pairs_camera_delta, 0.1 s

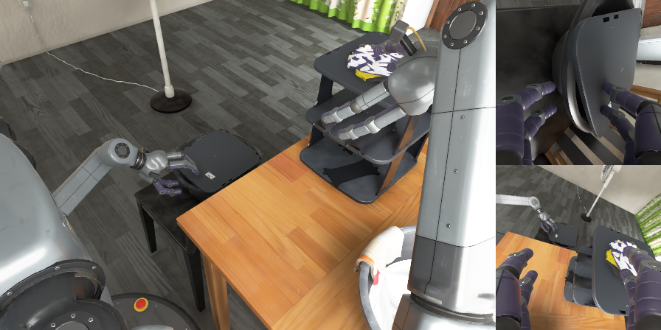R 212 -137 640, -38 -3 92, 61 -76 23, 151, tips 22 -87 176, 22 87 176, -22 87 176, -22 -87 176. L -224 45 1238, 66 31 68, 66 -67 -33, 80, tips 22 50 176, 22 -49 176, -22 -49 176, -22 50 176. Camera 1453, 1 -70 -72

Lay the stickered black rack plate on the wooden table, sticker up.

R: position x=+0 y=+0 z=+0 | L: position x=-2 y=+4 z=+4 rotation rx=+0.0 ry=-0.2 rz=+0.0 grip=-1 thumb thumb_x=+0 thumb_y=-1 thumb_z=+0 index index_x=+0 index_y=+0 index_z=+0 middle middle_x=+0 middle_y=+0 middle_z=+0 ring ring_x=+0 ring_y=+0 ring_z=+0
